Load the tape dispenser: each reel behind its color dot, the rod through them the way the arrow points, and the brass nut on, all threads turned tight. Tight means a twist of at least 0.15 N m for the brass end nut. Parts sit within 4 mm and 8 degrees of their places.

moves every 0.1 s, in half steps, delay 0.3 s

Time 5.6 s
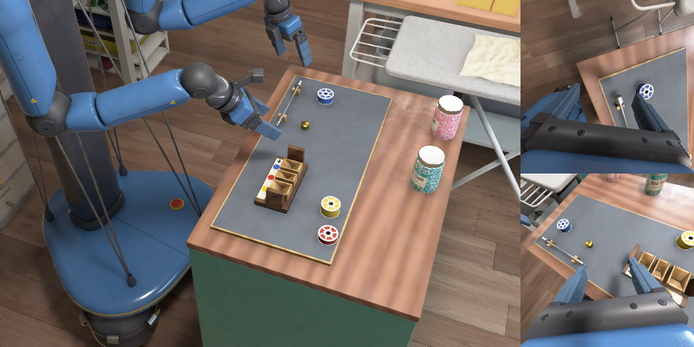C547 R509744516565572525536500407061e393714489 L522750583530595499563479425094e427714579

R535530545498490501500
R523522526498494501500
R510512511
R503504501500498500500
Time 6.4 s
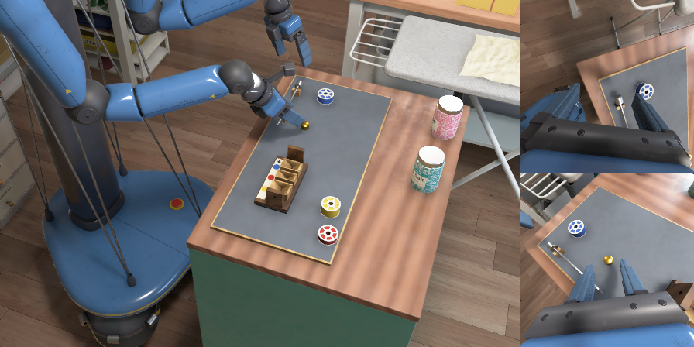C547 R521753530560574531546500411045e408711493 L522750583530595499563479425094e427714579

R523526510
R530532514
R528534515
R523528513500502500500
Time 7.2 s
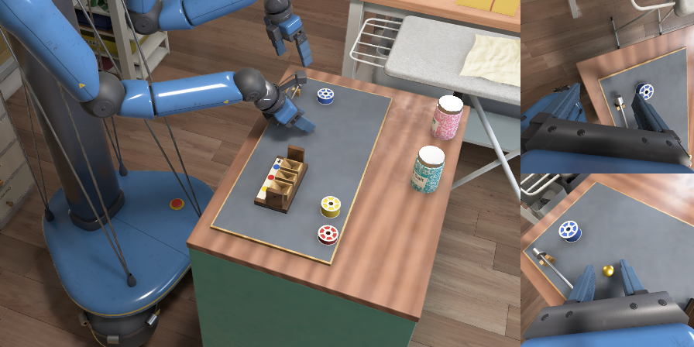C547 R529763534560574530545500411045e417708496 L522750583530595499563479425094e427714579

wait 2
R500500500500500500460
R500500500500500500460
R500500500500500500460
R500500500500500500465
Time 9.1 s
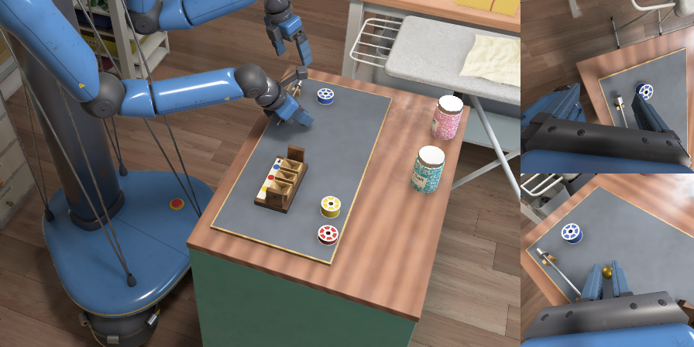C547 R528755531558575530554492416020e415709494 L522749583530595498566478428094e427714579

R467460404452422473500 L507478397478448493500
R468466401455422470500 L507484392478452493500
R467474400455422467500 L508490392478456493500
R468478401457424466500 L508492392476458492500
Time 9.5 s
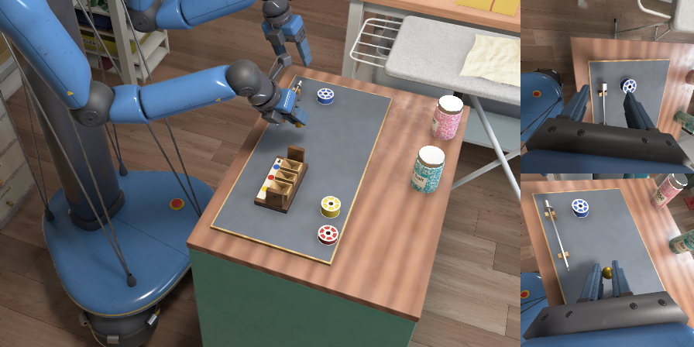C547 R521743513554578533583457464020e410711488 L523743567536593499584467458062e428714582

R468480401458426463500 L508494392476458492500
R468482401458426459500 L508496392475460495500
R469486403458428454500 L507498390475462495500
R470488405459432452500 L507500390473464496500
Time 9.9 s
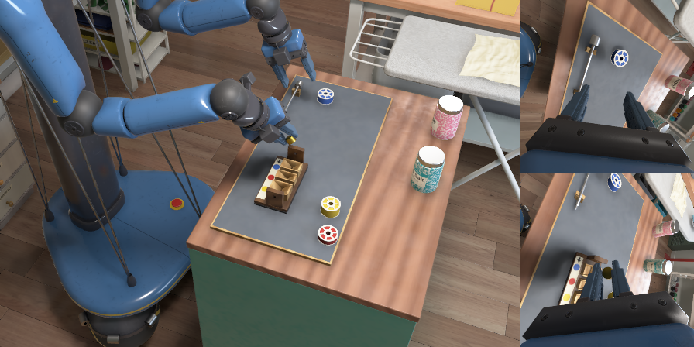C547 R514737491553576538571436530020e406712482 L524741543541591496591459494062e436714582

R471490407458434450500 L508502392470464495500
R473492410457436448500 L510504391470464495500
R473494410455438445500 L509506389468464499500
R473496410453440441500 L510510386466464500500
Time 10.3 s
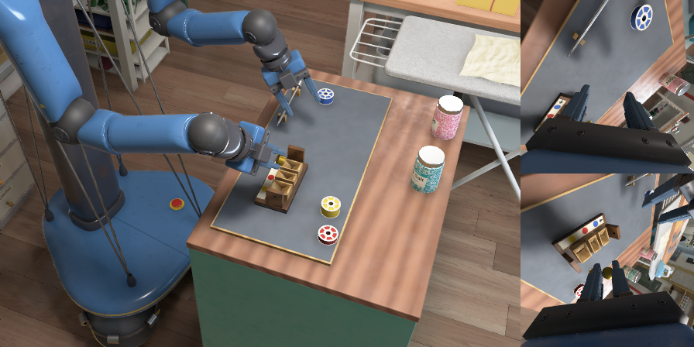C547 R508735472556571544525435572020e404712478 L526741521546589493587457524062e443714577

R473500415449444438500 L512516385462462500500
R475502418447448438500 L512520390460462501500
R477504422446452436500 L512528399457464505500
R479506425443454435500 L514534411458466506500
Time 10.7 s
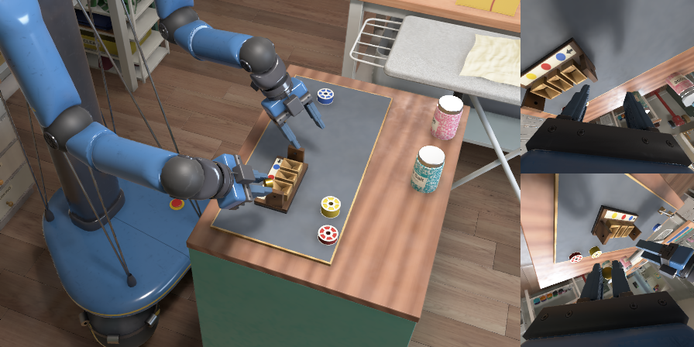C547 R501733450563560549458473587020e403711471 L528743493551585484573467560062e452712563

R480510432441458436500 L512534442465472507500
R483512439440462437500 L509528470475482504500
R486516453444470441500 L506516490486492503500
R491516466451476449500 L503504501
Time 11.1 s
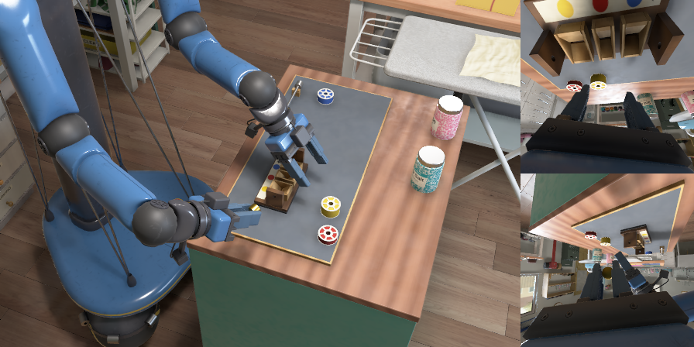C547 R496734435570550551432526569020e403710466 L530749474554581475556489582062e456710555

R493518479463484463500
R497518486474490477500
R499512494487496489500
hold
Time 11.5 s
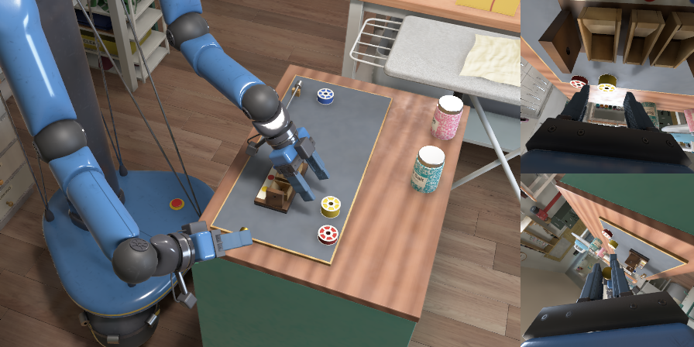C547 R493738424578538550443576531020e403709460 L531752469554579470549500587062e456709554

R498500501500500500500
hold
hold
R500500500 L511514494
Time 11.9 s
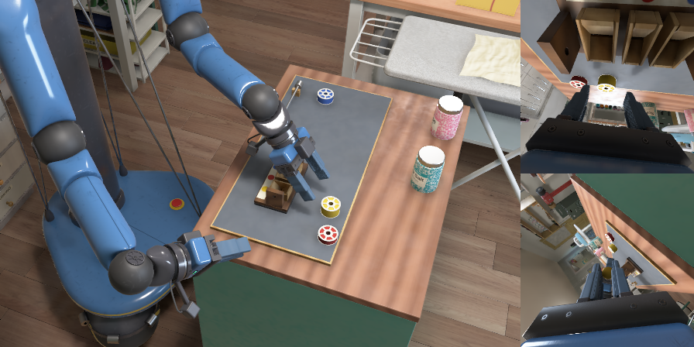C547 R492740422579536549450585519020e403708459 L531752470554579470549500587062e456710555

L521530489500498500500
L526538484
L524538485
L521530489
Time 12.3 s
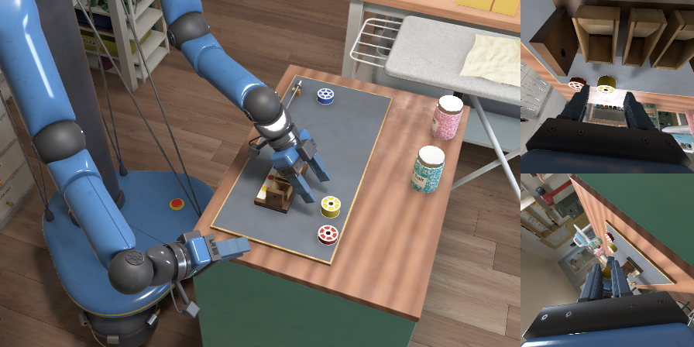C547 R492740422579536549450585519020e403708459 L533756468554579470548500588062e458709553

L514522493
L507510496
hold
hold
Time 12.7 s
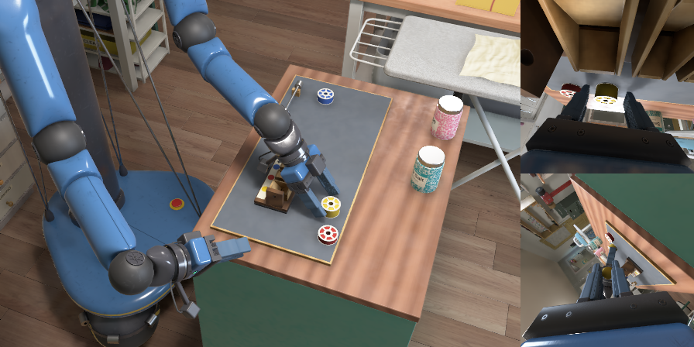C547 R492740422579536549450585519020e403708459 L538763466554579470548500588062e461706549

hold
hold
L500500500500500500478
hold
L499498498
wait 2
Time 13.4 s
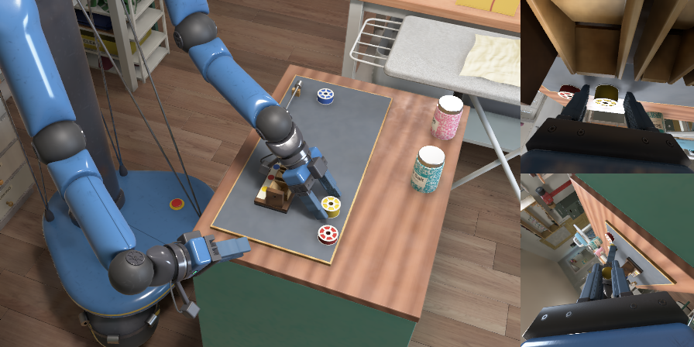C547 R492740422579536549450585519020e403708459 L538763466554579470548500588062e462706548

hold
hold
L500500500
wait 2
L498492501498498501500
L495478503495492507500
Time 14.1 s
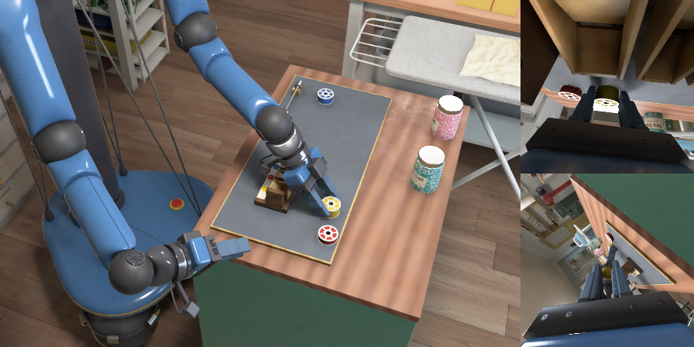C547 R492740422579536549450585519020e403708459 L538763465554579470548500588042e462706548

L489468506487482518500
L481466508478470532500
L474468511472460542500
L468470512468452551500
L464472512466448556500
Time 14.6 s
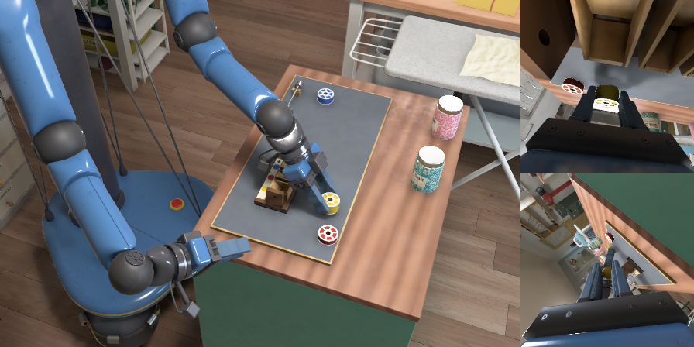C547 R492740422579536549450585519020e403708459 L537759466551581470542508591042e462707549

L462474513467448558500
L462476513468450560500
L461480512471452561500
L459482513472454562500
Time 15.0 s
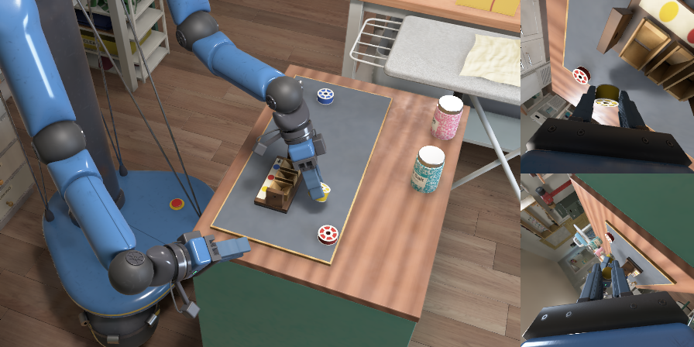C547 R492740422579536549450585519020e403708459 L530753468530588464500537593042e463707552

L461484512475456563500
L463488511475458565500
L463492511475460565500
L467496511478466561500
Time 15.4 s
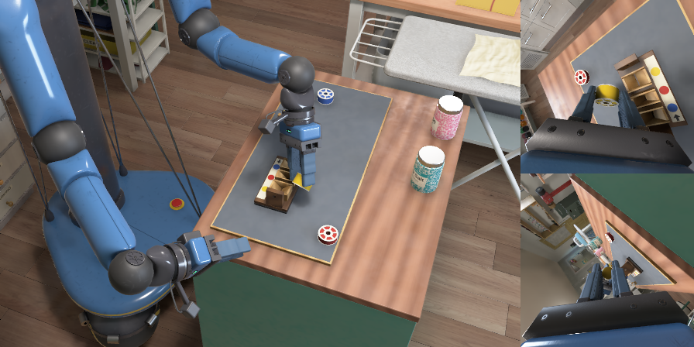C547 R492740422579536549450585519020e403708459 L520748472501586449442543570042e463709558

L474500507482474555500
L481506503487480543500
L488512502491488530500
L495510503493494517500
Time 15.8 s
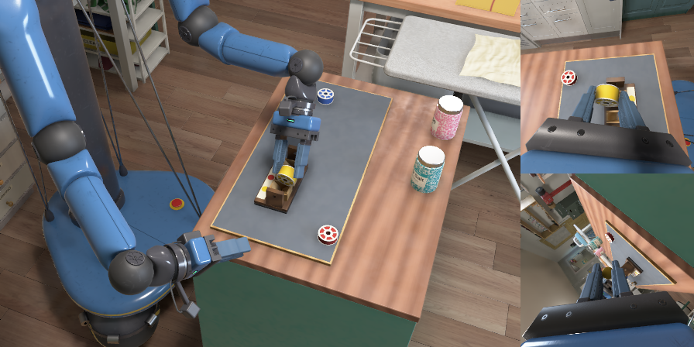C547 R492740422579536549450585519020e403708459 L513746474480571433411516544042e462710563

L498504501
hold
hold
hold
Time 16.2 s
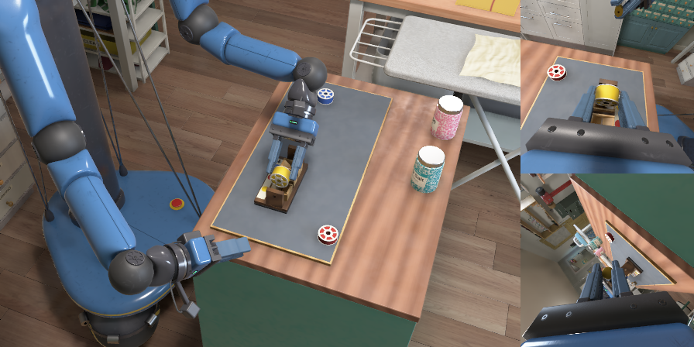C547 R492740422579536549450585519020e403708459 L511748474472562426406500535042e462711564

hold
L500508500
L498518501501500502500
L498518501
L500514500
L500514500
